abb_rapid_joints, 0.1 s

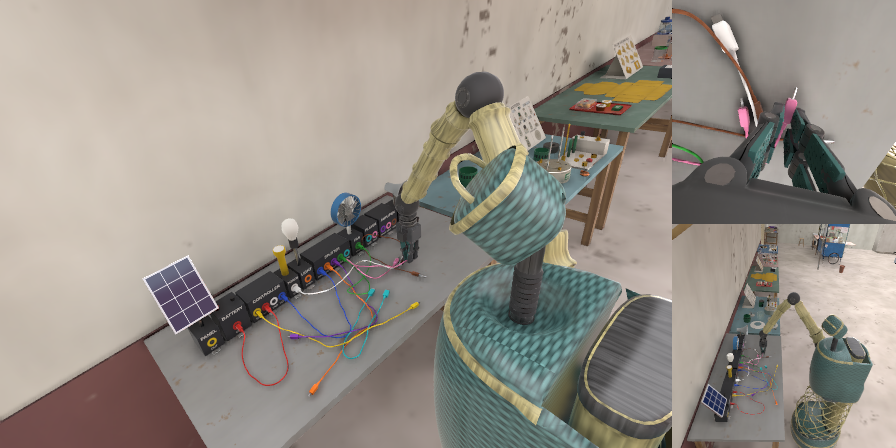R joints 146 16 -8 116 -19 -29 92, 637 -382 53, -1 0 -100, -100 1 1, 12. Torso joints 547. Base. Camera -153 532 976, 68 -51 -52, -66 -74 -14
MoveAbsJ [146.2,16.4,-7.8,116.3,-19.4,-29.3,92.1], vmax, fine, tool0;
g_MoveTo 11.7;
Set_torso [547.1];
Set_base [0.0,0.0,0.0];

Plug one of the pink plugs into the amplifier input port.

MoveAbsJ [146.5,16.3,-7.7,116.2,-19.2,-29.6,92.2], vmax, fine, tool0;
g_MoveTo 0.0;
